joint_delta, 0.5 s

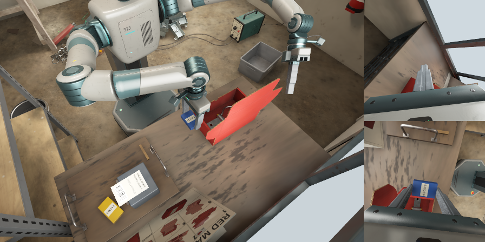R joints 110 24 -97 85 -72 93 -23, 650 -105 140, -1 0 -100, -99 12 1, 74. L joints 112 47 -111 76 120 -46 69, 824 290 171, 53 -47 -71, 53 -47 71, 0. Torso joints 526. Base. Camera 940 -400 811, -39 33 -86, 64 77 0

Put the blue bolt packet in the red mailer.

R443344483353474457501495 L500499499501499501501501 T501 B500500500
